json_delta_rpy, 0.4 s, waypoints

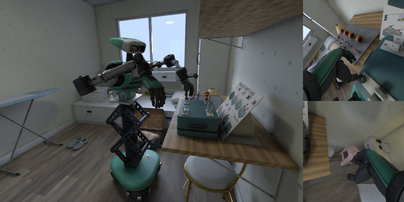R 422 -490 1117, 1 1 -100, 82 -57 0, 42, tips 15 18 125, 21 75 125, 4 76 125, -12 76 122, -28 78 109. L 514 27 1018, -1 -1 -100, -35 -94 1, 42, tips 8 -18 124, 24 -75 125, 6 -76 125, -10 -40 66, -22 -39 59. Base. Camera 632 -1106 1336, -34 89 -30, 94 35 -4

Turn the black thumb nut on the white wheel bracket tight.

{"right": {"position": {"x": 0.5, "y": -0.5, "z": -0.9}, "rotation": {"roll": 0.0, "pitch": 0.1, "yaw": 0.0}, "thumb": {"thumb_x": 0.0, "thumb_y": 0.4, "thumb_z": -0.7}, "index": {"index_x": 0.0, "index_y": 0.2, "index_z": 0.0}, "middle": {"middle_x": 0.0, "middle_y": 0.1, "middle_z": 0.0}, "ring": {"ring_x": 0.0, "ring_y": 0.2, "ring_z": 0.0}, "little": {"little_x": 0.1, "little_y": -0.2, "little_z": 0.0}}, "left": {"position": {"x": 15.4, "y": -20.9, "z": -1.3}, "rotation": {"roll": 0.0, "pitch": 0.0, "yaw": 0.1}, "grip": 0.40, "thumb": {"thumb_x": 9.7, "thumb_y": -3.2, "thumb_z": 0.5}, "middle": {"middle_x": 0.0, "middle_y": 0.6, "middle_z": 0.0}, "ring": {"ring_x": 0.2, "ring_y": -0.1, "ring_z": -0.2}, "little": {"little_x": 0.3, "little_y": 0.1, "little_z": -0.2}}, "base": {"forward": 0.0, "left": -0.1, "turn_left": 0.0}}
